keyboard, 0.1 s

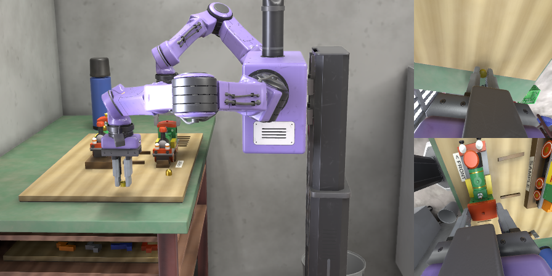R -134 393 1829, -1 100 1, -100 -1 7, 60. L -228 472 1463, 0 100 0, 100 0 -8, 17. Base. Camera 526, 0 24 97, 100 2 0

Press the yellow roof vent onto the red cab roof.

R> f2 x10 L> x17
